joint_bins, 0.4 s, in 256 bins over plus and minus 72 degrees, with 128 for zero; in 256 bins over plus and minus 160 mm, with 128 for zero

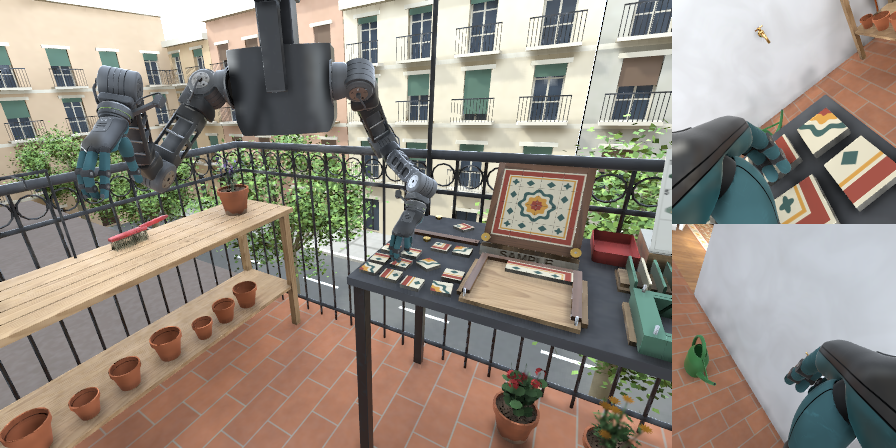R joints 33 26 -14 116 25 -104 23, 557 -243 375, 0 0 -100, 100 0 0, 96, tips 15 -12 123, 21 106 124, 4 106 125, -13 107 122. L joints -48 13 27 120 61 -56 -61, 229 374 44, 1 1 -100, -85 53 0, 63, tips 15 -8 124, 24 -85 125, 6 -85 125, -10 -40 66. Torso joints 487. Base. Camera 1209 273 533, -93 -10 -36, -8 99 -6

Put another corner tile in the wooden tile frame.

128 128 128 128 128 128 128 255 128 128 128 128 128 128 128 128 128 128 128 128 131 128 125 122 127 131 125 167 128 128 128 128 128 128 128 128 128 128 128 128 128 128 128 128
